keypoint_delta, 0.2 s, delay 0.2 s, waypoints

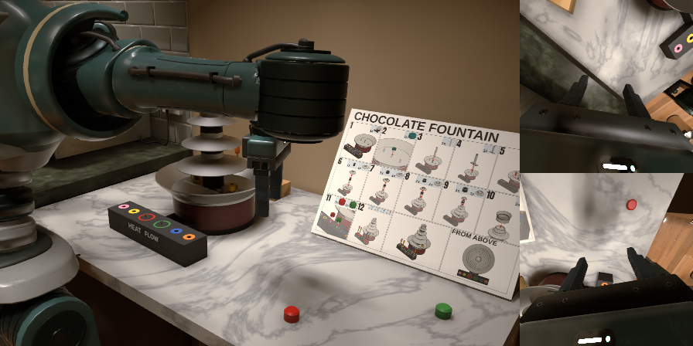R 18 318 781, -1 100 0, -29 0 -96, 72. L -377 275 1257, 8 100 -2, -17 -1 -99, 64. Base. Camera 487, 0 32 95, 100 -1 0

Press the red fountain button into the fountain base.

R524566435501499500502499499 L501500500499500501499499501 B500500500
